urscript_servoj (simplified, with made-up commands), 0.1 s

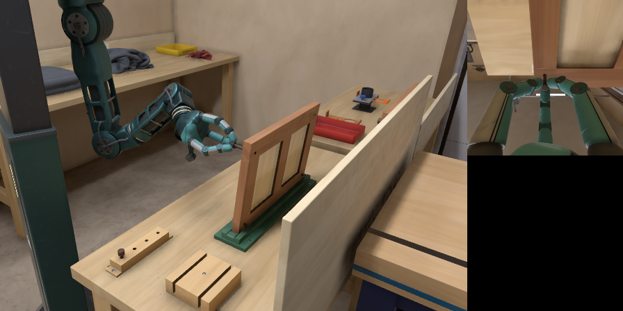R joints 44 -1 135 -55 -89 -30, 271 -400 1044, 34 -93 -11, 83 24 50, 9, tips 0 -13 152, 11 6 152, -11 6 152. Torso joints 656. Base. Camera -242 -1106 1422, 54 73 -43, 81 -58 3
servoj([0.7711, -0.0255, 2.3564, -0.9601, -1.5517, -0.5208])
rq_move(240)
set_thumb([0.000, -0.013, 0.152])
set_index([0.011, 0.006, 0.152])
set_middle([-0.011, 0.006, 0.152])
set_torso([0.656])
set_base([0.000, 0.000, 0.0000])

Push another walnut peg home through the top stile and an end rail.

servoj([0.7802, -0.0260, 2.3452, -0.9521, -1.5284, -0.5062])
rq_move(206)
set_thumb([0.000, 0.015, 0.133])
set_index([-0.023, -0.014, 0.121])
set_middle([0.024, -0.014, 0.121])
set_base([0.000, 0.000, 0.0001])
